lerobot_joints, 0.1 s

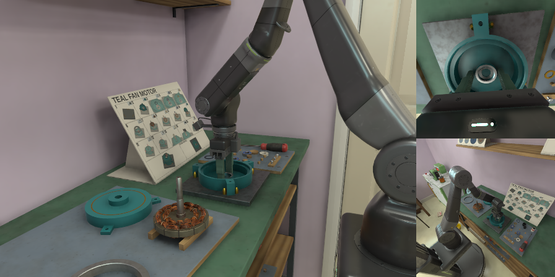R joints 13 40 94 0 47 -12, 496 -171 34, -1 0 -100, -2 -100 0, 57. Torso joints 454. Base. Camera 187 648 403, 39 -88 -28, -92 -40 -3
{"j1.pos": 13.4, "j2.pos": 40.4, "j3.pos": 93.6, "j4.pos": -0.2, "j5.pos": 46.6, "j6.pos": -12.0, "grip.pos": 52, "t1.pos": 454.1, "forward.pos": 0.0, "left.pos": 0.0, "turn_left.pos": 0.0}

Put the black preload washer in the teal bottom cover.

{"j1.pos": 13.3, "j2.pos": 40.0, "j3.pos": 93.6, "j4.pos": -0.2, "j5.pos": 47.0, "j6.pos": -11.9, "grip.pos": 57, "t1.pos": 454.1, "forward.pos": -0.1, "left.pos": 0.0, "turn_left.pos": 0.0}
